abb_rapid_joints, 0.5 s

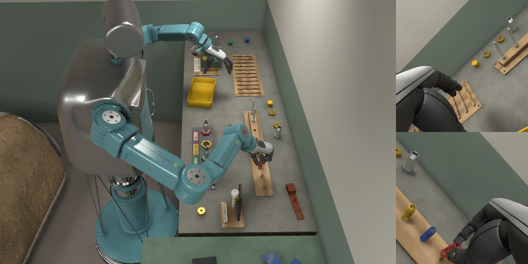R joints 76 33 -85 96 36 -64 64, 580 -113 86, 6 1 -100, 99 15 6, 2, tips 15 33 124, 16 56 126, 7 43 68. L joints 3 67 9 129 54 -76 33, 429 380 167, 0 0 -100, -100 0 0, 96, tips 15 12 123, 21 -106 124, 4 -106 125. Torso joints 304. Base. Camera 339 -998 1139, 0 71 -71, 100 -1 -1
T_ROB_R: MoveAbsJ [75.9,32.6,-84.8,95.6,35.7,-64.1,64.0], vmax, fine, tool0;
T_ROB_R: g_MoveTo 1.8;
T_ROB_R: Set_thumb [15.1,33.0,124.4];
T_ROB_R: Set_index [16.4,56.2,125.7];
T_ROB_R: Set_middle [6.7,43.4,68.0];
T_ROB_L: MoveAbsJ [3.2,66.6,9.2,128.5,54.1,-76.3,32.5], vmax, fine, tool0;
T_ROB_L: g_MoveTo 96.0;
T_ROB_L: Set_thumb [15.2,12.0,123.1];
T_ROB_L: Set_index [21.2,-105.7,124.2];
T_ROB_L: Set_middle [4.1,-106.2,125.3];
Set_torso [303.7];
Set_base [0.0,0.0,0.0];

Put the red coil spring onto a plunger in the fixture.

T_ROB_R: MoveAbsJ [78.7,27.2,-85.3,110.5,36.8,-74.4,66.8], vmax, fine, tool0;
T_ROB_R: g_MoveTo 0.5;
T_ROB_R: Set_thumb [16.1,43.2,121.3];
T_ROB_R: Set_index [18.0,46.0,122.4];
T_ROB_R: Set_middle [6.7,43.5,63.6];
Set_base [-0.2,0.3,0.0];
